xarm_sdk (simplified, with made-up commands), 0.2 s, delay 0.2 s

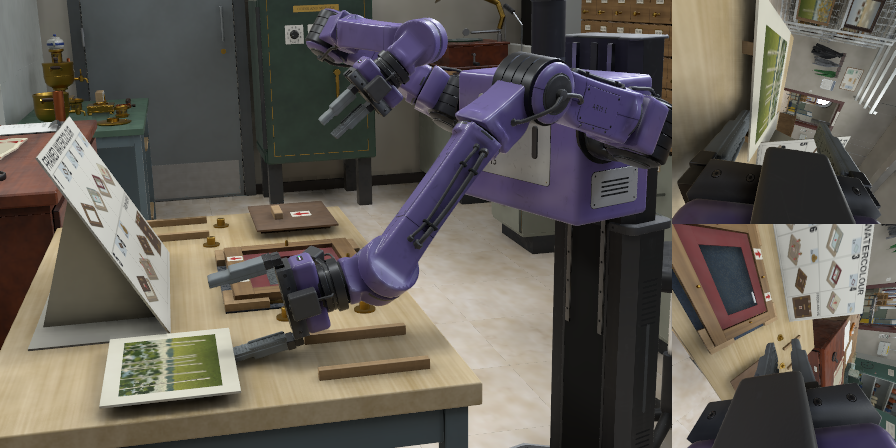R 443 -103 235, 73 -25 -64, 61 -20 77, 22. L 792 240 61, 93 -32 -21, 20 -7 98, 94. Camera 1196 1277 463, -46 -85 -25, -87 49 -4
right.set_servo_cartesian([442.8, -103.5, 234.9, 129.8, 0.3, 71.3])
right.set_gripper_position(200)
left.set_servo_cartesian([792.3, 240.1, 61.2, 101.9, 0.0, 71.1])
left.set_gripper_position(846)

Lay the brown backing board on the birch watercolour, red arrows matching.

right.set_servo_cartesian([442.8, -103.6, 234.9, 129.8, 0.4, 71.2])
left.set_servo_cartesian([799.8, 237.4, 61.1, 102.0, 0.1, 71.2])
